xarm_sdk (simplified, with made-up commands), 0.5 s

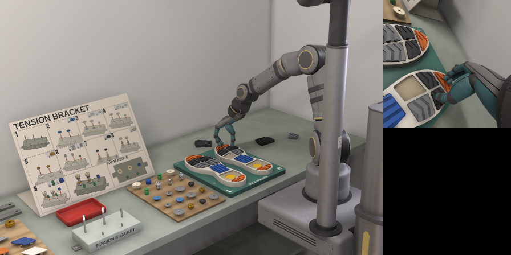R 507 9 53, -13 -4 -99, 93 34 -13, 35, tips 12 16 105, 18 64 106, 4 63 105. Base. Camera -843 1228 844, 73 -57 -37, -63 -78 -4
arm.set_servo_cartesian([507.0, 8.5, 53.5, -172.3, -0.1, 110.0])
arm.set_gripper_position(373)
arm.move_thumb(12.4, 15.8, 104.7)
arm.move_index(17.8, 64.2, 105.6)
arm.move_middle(3.8, 63.4, 105.2)
base.move(0.0, 0.0, 0.0)

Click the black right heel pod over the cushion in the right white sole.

arm.set_servo_cartesian([546.9, -1.2, 70.9, -174.5, 0.0, 114.8])
arm.set_gripper_position(781)
arm.move_thumb(12.4, -6.3, 104.3)
arm.move_index(17.7, 83.7, 105.3)
arm.move_middle(3.8, 85.0, 105.3)
